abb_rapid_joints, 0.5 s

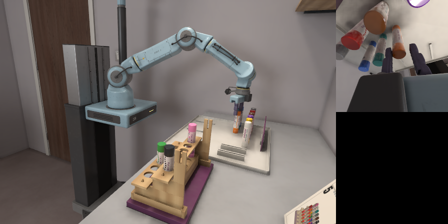R joints -19 56 -15 69 -4 68 5, 691 130 114, 0 0 -100, -37 -93 0, 35. Torso joints 589. Base. Camera 768 -894 382, -40 87 -28, 90 43 4
MoveAbsJ [-19.3,55.6,-15.3,68.8,-3.5,67.6,5.3], vmax, fine, tool0;
g_MoveTo 34.8;
Set_torso [589.4];
Set_base [0.0,0.0,0.0];

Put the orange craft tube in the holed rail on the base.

MoveAbsJ [-19.1,56.0,-15.1,68.9,-3.2,67.0,5.4], vmax, fine, tool0;
g_MoveTo 0.0;
Set_base [0.0,-0.2,0.0];
